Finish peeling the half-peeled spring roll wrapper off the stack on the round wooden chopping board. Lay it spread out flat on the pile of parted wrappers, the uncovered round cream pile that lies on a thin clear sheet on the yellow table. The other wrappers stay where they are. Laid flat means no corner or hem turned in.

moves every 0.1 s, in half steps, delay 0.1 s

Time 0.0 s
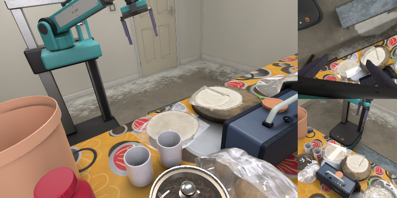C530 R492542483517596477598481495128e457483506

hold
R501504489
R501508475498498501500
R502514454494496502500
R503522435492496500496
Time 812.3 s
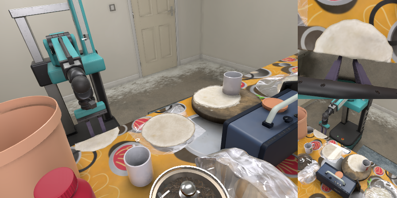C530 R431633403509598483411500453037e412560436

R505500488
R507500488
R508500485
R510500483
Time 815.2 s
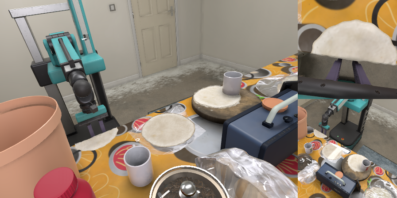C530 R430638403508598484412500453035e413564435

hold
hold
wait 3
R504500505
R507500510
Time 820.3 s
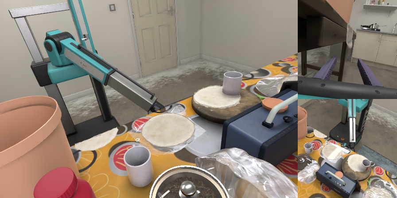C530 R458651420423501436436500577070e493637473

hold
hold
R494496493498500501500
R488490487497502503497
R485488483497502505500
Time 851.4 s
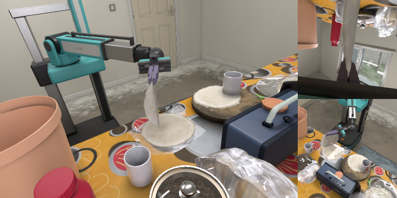C530 R498557383492502400600500492002e484553465

R487502491500488500500
R487502491500488500500
R487502491500488500500
R487502491500488500500
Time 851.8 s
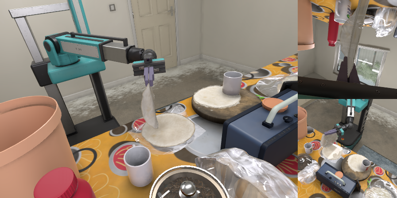C530 R496557381500502400600500500002e476553464

R488502493500486500500
R488502495500486500500
R486502494500488500500
R486502494500488500500
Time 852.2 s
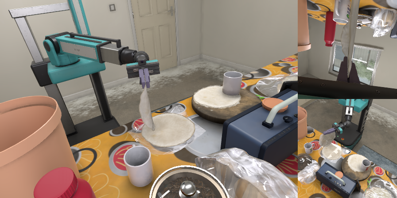C530 R493557380508502400600500508002e467554463

R488504493500488500500
R486504494500488500500
R488504495500488500500
R488504495500488500500
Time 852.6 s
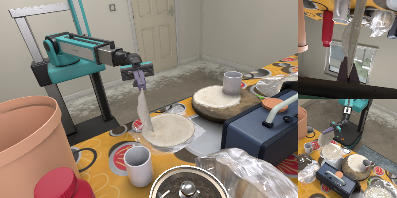C530 R490558378516501401599500516002e459554462

R486504496500488500500
R486504496500486500500
R487506497500486500500
R489506497500488500500
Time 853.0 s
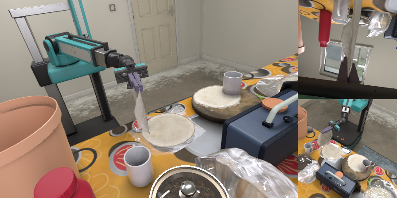C530 R488559377525501403597500525002e451555461

R493504498
hold
hold
hold
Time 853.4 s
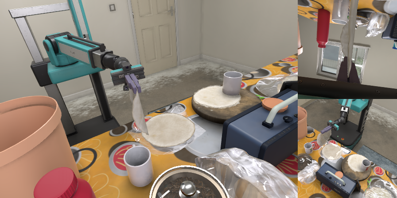C530 R486560377530501405595500530002e446555460

hold
hold
hold
hold
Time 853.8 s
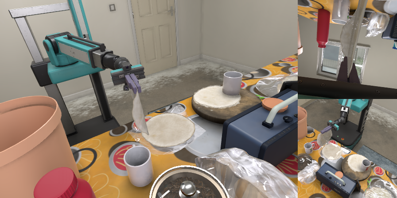C530 R486560377530501405595500530002e446555460

hold
hold
hold
hold
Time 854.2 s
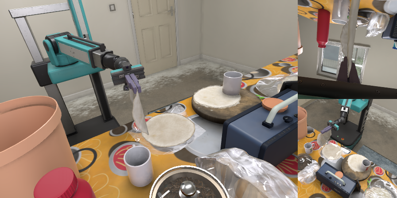C530 R486560377530501405595500530002e446555460

hold
hold
hold
hold
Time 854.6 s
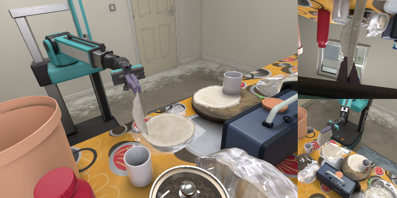C530 R486560377530501405595500530002e446555460

hold
hold
hold
hold
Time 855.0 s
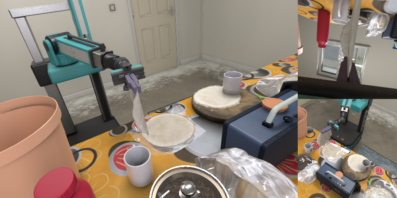C530 R486560377530501405595500530002e446555460

hold
hold
hold
hold
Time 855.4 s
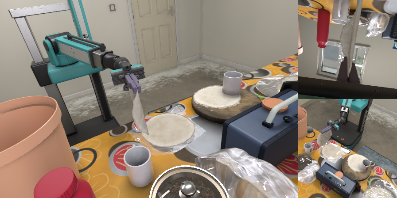C530 R486560377530501405595500530002e446555460

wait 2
R496508501
R492516500
R491520498
R494518500
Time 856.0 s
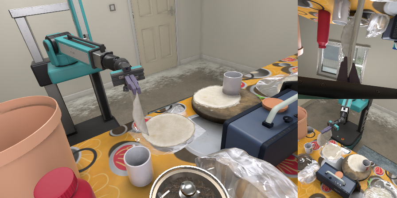C530 R485561377530501405595500530002e446557460

R496518501
R499516502
R501514502
R501512502
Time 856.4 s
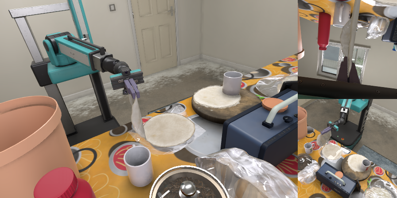C530 R484565377530501405595500530002e445560460

R502512501
R503512503
R505510503
R505508503
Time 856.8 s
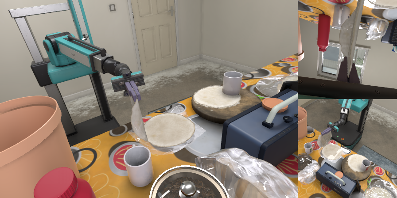C530 R485568378530501405595500530002e445562460

R507506502
R509506502
R511506503
R513506503
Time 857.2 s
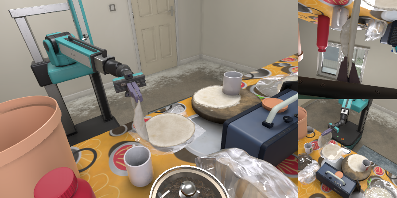C530 R486569378530501405595500530002e447563461

R514506504
R516506504
R516506506
R519506507
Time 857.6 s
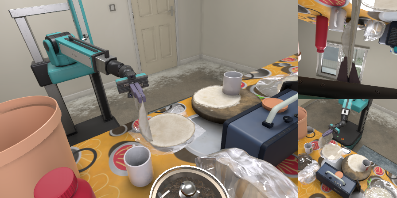C530 R489571379530501405595500530002e449564461

R521506507
R521506507
R521508507
R522508506
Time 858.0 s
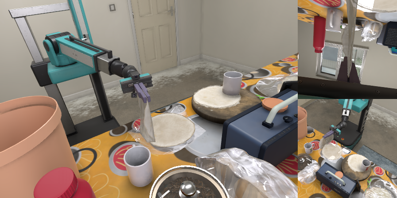C530 R493572380530501405595500530002e453566462

R525510508
R525510508
R525512508
R525512508
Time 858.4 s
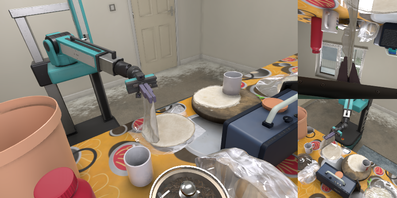C530 R498574382530501405595500530002e457567463

R527514509
R527514509
R527516509
R527514507
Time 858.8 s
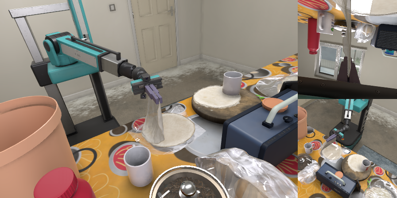C530 R504577384530501405595500530002e463570464

R518508505
hold
hold
hold
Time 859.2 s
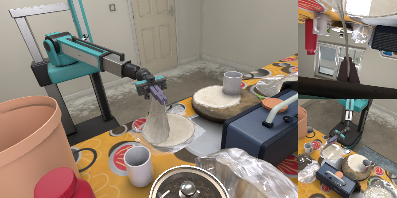C530 R507579385530501405595500530002e466572465

hold
hold
hold
hold
hold
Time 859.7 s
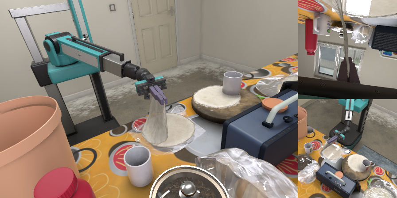C530 R507579385530501405595500530002e466572465

hold
hold
hold
R507506502
R514510504
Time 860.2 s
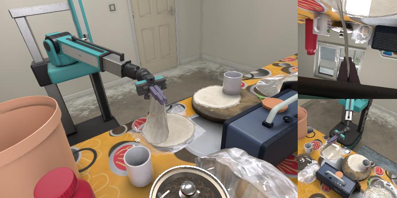C530 R507579385530501405595500530002e466572465

R518512505
R516514504
R516514504
R516514506
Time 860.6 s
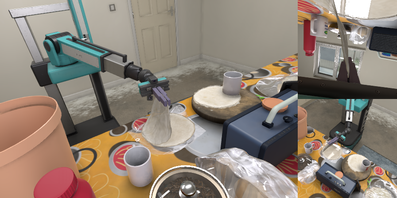C530 R511581386530501405595500530002e469574465

R514514506
R514516504
R514516504
R514518504
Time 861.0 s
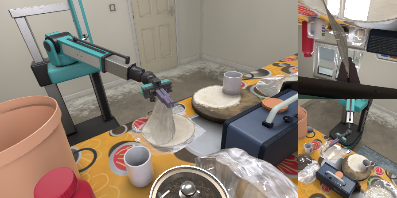C530 R513584387530501405595500530002e472576466

R513518503
R511520503
R511520503
R512520505
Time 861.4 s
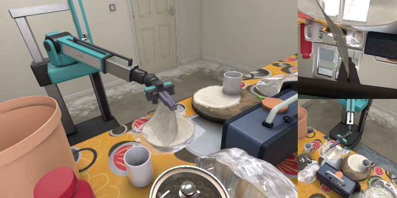C530 R516589388530501405595500530002e474580466

R513520503
R511520503
R511520503
R512520505502498501500
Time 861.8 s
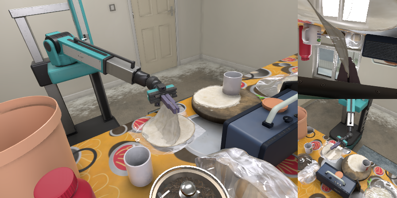C530 R519593388530501405595500530002e477584467

R511520503
R511520503502498501500
R511520501504498501500
R509518502504498501500
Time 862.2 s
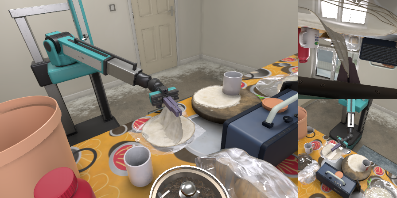C530 R521597389531503405595500531002e479586467

R509518502504498501500
R509518504504498501500
R507512502
R502504501502500501500
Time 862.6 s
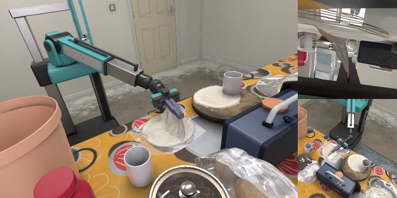C530 R523600389532506405595500532002e480588467

hold
hold
hold
R502506499502498501500
R504512501504496501500
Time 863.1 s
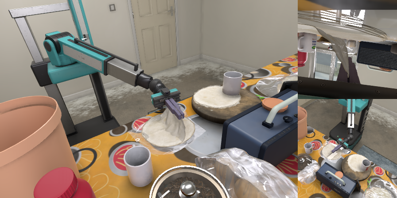C530 R523601390532507405595500532002e480588467

R506514500507496502500
R507514502507496502500
R507514502507496502500
R507516502507496502500
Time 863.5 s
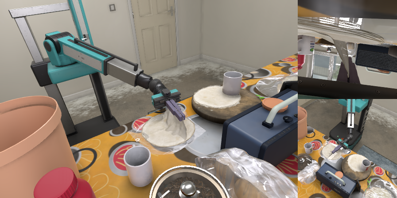C530 R524604390534511407594500534002e480588467

R508514500507496502500
R509514502507496504500
R507514502507496504500
R507514502507496502500
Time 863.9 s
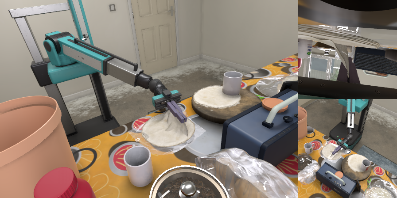C530 R526607390536516408593500537002e480587466

R507514502507496502500
R507514502507496502500
R507514502507496502500
R507512502507496504500
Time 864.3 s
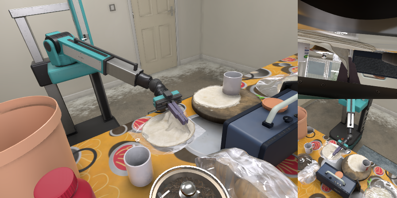C530 R527610391538521410592500539002e480587465

R509512504507496504500
R507512504507496502500
hold
R502504499
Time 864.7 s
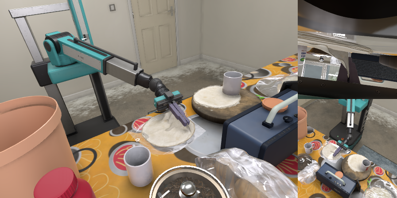C530 R529612391540527412591500541002e480586464

hold
R500500500
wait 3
R500500500500500500511
hold
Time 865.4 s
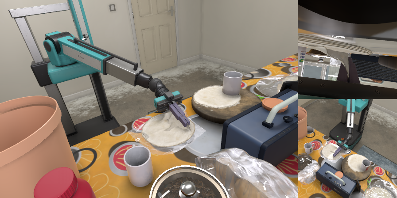C530 R529613391540527413591500542002e480586464

hold
hold
hold
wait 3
R504500501500500500506
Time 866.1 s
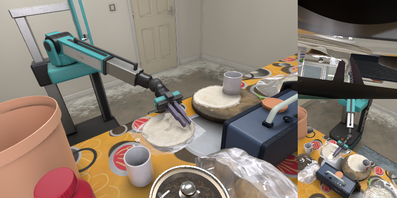C530 R529613391540527413591500542013e480586464

R509502502
R514504504501500502510
R514504504
R514502504500500500508
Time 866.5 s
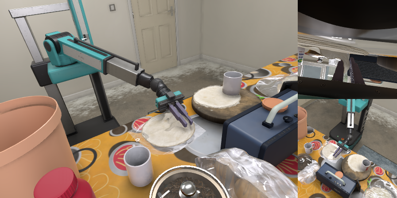C530 R531613392540528413591500542023e482586465

R514500504502500499500
R516500504
R516500504
R516500504
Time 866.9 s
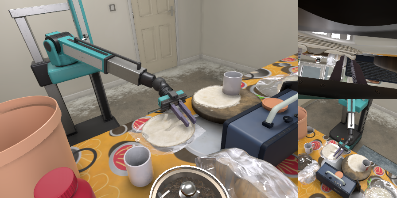C530 R534613393540528413591500542024e485586465

R514500506502500501500
R514498506
R514498504
R516498504502500501500
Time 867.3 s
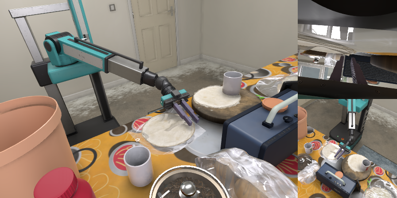C530 R537613394540530413591500541024e488585466

R516498504
R516496506504500501497
R514498504505500503497
R512496505505500503500
